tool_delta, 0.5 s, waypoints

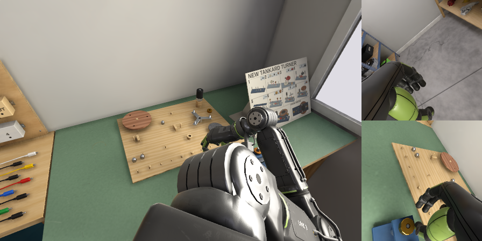R 122 509 414, -3 100 0, -91 -3 41, 24, tips 11 31 123, 24 70 125, 6 70 125, -10 40 66, -21 39 60. L -373 311 -515, -1 100 0, 91 1 42, 41, tips 15 -19 124, 21 -75 125, 4 -75 125, -13 -75 121, -28 -76 109. Base. Head -70 40. Camera 596, 0 64 77, 100 0 0

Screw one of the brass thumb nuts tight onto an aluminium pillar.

R515477500500500500512t504489502m500500500r500500499l500500500 L499499501500500500499t500500500i500500500r500500500l500500500 B500500500
